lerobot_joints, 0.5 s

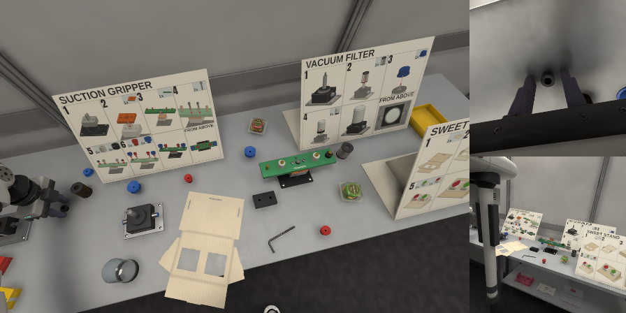R joints -84 87 90 72 94 90 101, 655 462 15, -1 0 -100, 100 1 -1, 38. Torso joints 606. Base. Camera 354 -57 655, 49 -7 -87, -21 -98 -4
{"j1.pos": -84.2, "j2.pos": 86.6, "j3.pos": 89.7, "j4.pos": 72.4, "j5.pos": 93.5, "j6.pos": 89.6, "j7.pos": 101.4, "grip.pos": 34, "t1.pos": 605.7, "forward.pos": 0.0, "left.pos": 0.0, "turn_left.pos": 0.0}

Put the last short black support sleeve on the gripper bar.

{"j1.pos": -84.2, "j2.pos": 86.7, "j3.pos": 89.7, "j4.pos": 72.4, "j5.pos": 93.4, "j6.pos": 89.7, "j7.pos": 101.4, "grip.pos": 0, "t1.pos": 605.8, "forward.pos": 0.0, "left.pos": -0.1, "turn_left.pos": 0.0}
